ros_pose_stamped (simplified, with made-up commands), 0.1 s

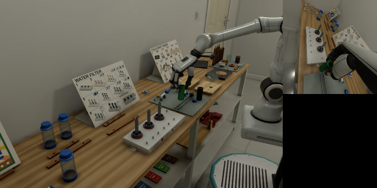R 550 151 962, -1 -1 -100, 78 62 -1, 29, tips 22 41 176, 34 91 178, 9 92 178, -15 61 79, -31 59 72. Base. Camera 295 1364 1517, 35 -83 -44, -92 -39 0
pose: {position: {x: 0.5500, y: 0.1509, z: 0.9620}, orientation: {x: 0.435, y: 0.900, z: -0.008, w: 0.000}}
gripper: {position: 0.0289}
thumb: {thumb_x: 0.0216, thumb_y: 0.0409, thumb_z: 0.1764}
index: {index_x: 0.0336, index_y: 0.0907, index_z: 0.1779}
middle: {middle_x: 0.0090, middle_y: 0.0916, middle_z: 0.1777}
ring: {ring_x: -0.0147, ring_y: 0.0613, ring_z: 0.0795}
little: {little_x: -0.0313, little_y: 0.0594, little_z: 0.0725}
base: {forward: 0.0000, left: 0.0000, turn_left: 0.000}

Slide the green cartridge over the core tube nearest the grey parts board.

pose: {position: {x: 0.5765, y: 0.2005, z: 0.9881}, orientation: {x: 0.435, y: 0.900, z: -0.001, w: 0.002}}
gripper: {position: 0.0144}
thumb: {thumb_x: 0.0226, thumb_y: 0.0547, thumb_z: 0.1732}
index: {index_x: 0.0327, index_y: 0.0837, index_z: 0.1760}
middle: {middle_x: 0.0089, middle_y: 0.0856, middle_z: 0.1757}
ring: {ring_x: -0.0147, ring_y: 0.0613, ring_z: 0.0793}
little: {little_x: -0.0305, little_y: 0.0591, little_z: 0.0731}
